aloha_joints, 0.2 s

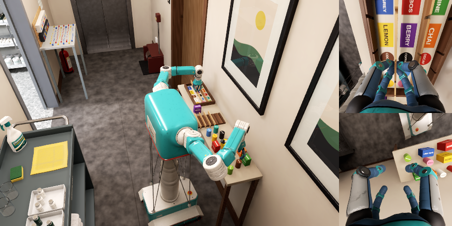R joints 82 116 -59 133 120 -95 15, 263 -411 1130, 0 -1 -100, 91 41 0, 59, tips 0 -36 123, 36 0 123, 0 36 123, -36 0 123. L joints 43 76 -41 85 -97 91 56, 457 514 926, -2 2 -100, 77 64 0, 2, tips 0 8 121, 8 0 122, 0 -8 122, -9 0 122. Torso joints 461. Base. Camera -431 -1201 2276, 26 72 -65, 94 -34 -1
[0.758, 1.323, -0.709, 1.478, -1.699, 1.580, 0.974, 0.02, 0.000, 0.008, 0.121, 0.008, 0.000, 0.122, 0.000, -0.008, 0.122, -0.009, 0.000, 0.122, 1.438, 2.031, -1.031, 2.319, 2.095, -1.652, 0.259, 0.47, 0.000, -0.036, 0.123, 0.036, 0.000, 0.123, 0.000, 0.036, 0.123, -0.036, 0.000, 0.123, 0.461, 0.000, 0.000, 0.000]

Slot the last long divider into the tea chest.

[0.756, 1.321, -0.710, 1.481, -1.701, 1.578, 0.978, 0.00, 0.000, -0.015, 0.103, -0.028, 0.000, 0.088, 0.000, 0.028, 0.088, 0.027, 0.000, 0.085, 1.438, 2.031, -1.031, 2.319, 2.095, -1.652, 0.259, 0.47, 0.000, -0.036, 0.122, 0.037, 0.000, 0.123, 0.000, 0.037, 0.123, -0.037, 0.000, 0.123, 0.461, 0.000, 0.000, 0.000]
